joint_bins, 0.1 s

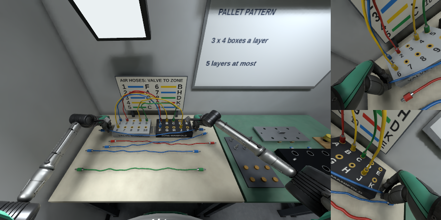R joints 34 38 -47 92 25 -61 44, 547 -191 69, 1 1 -100, 100 -1 1, 1, tips 15 36 126, 25 50 126, 6 53 126, -10 43 56, -22 42 51. L joints 15 33 -6 87 32 -61 5, 539 357 70, 1 -2 -100, -100 -1 -1, 1, tips 15 -35 126, 24 -51 126, 6 -53 126, -10 -43 56, -22 -42 51. Torso joints 398. Base. Head 0 40. Camera 92 1 615, 76 0 -65, 0 -100 0

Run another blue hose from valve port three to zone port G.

128 127 128 127 127 128 128 0 128 128 128 128 128 128 128 128 128 128 128 128 128 128 128 128 128 128 126 128 129 127 0 128 128 128 128 128 128 128 128 128 128 128 128 128 128 128 128 128 128 128 128 128
